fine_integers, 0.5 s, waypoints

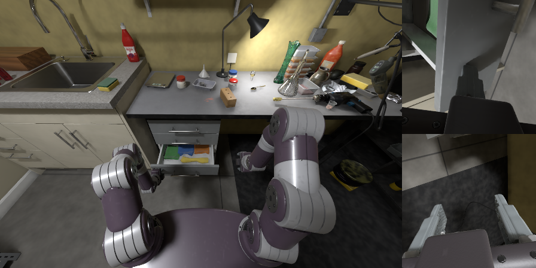R 417 -227 616, 53 0 -85, 85 0 53, 71. L 458 280 424, 76 0 -65, -65 1 -76, 0. Base. Head 0 48. Camera 20 0 1294, 67 0 -74, 0 -100 0
41654,-22745,61566,19129,19019,5393,7123,45765,27964,42352,-17014,17197,-7773,0,0,0,0,-22,8381

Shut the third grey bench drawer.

41658,-22717,61568,19119,19024,5385,7123,52231,27932,42310,-16355,16485,-8481,0,0,3,1,-28,8379
